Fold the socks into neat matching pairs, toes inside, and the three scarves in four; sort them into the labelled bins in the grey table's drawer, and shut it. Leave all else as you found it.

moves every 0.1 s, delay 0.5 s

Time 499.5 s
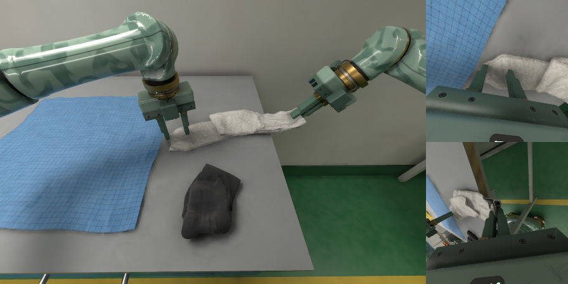C547 R552579340443582500582557501005e613543274 L472582328505600501594495533040e407533292 E500548

L500502499
L500502500
L500502500
L500502499
L500502499
L500502499
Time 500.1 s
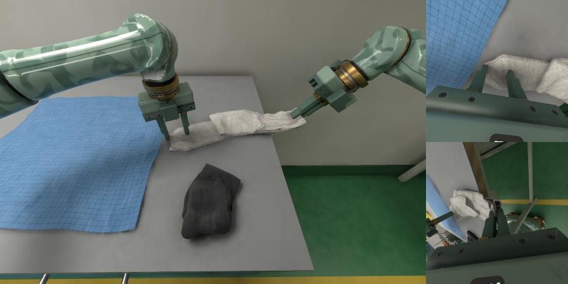C547 R552579340443582500582557501005e613543274 L472582327505600501594495533040e407534292 E500548

L500502499
L500502500500500500495
L500502500
L501502500500500500493
L502502500
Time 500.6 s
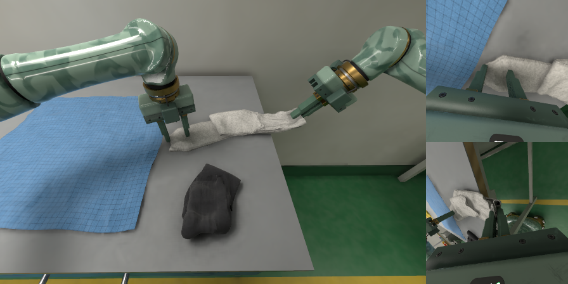C547 R552579340443582500582557501005e613543274 L472584327505600501594495533040e407535292 E500548

L503502500500500500496
hold
L502502500500500499494
L503502500
L503502500500500500496
